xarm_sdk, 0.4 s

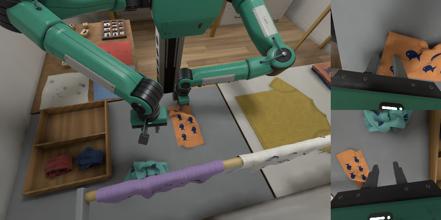R 587 -265 192, 0 0 -100, -12 -99 0, 35. L 400 -77 14, 3 -1 -100, 100 -4 3, 33. Base. Camera 826 -283 719, -50 15 -85, 24 97 3
right.set_servo_cartesian([587.3, -265.4, 192.0, -180.0, 0.0, -7.1])
right.set_gripper_position(269)
left.set_servo_cartesian([400.1, -77.0, 13.6, 178.3, 0.2, 87.6])
left.set_gripper_position(255)
base.move(0.0, 0.0, 0.0)

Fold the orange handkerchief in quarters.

right.set_servo_cartesian([587.2, -265.3, 192.0, -180.0, 0.0, -7.1])
left.set_servo_cartesian([400.1, -77.1, 13.9, 178.3, 0.4, 87.6])
left.set_gripper_position(209)
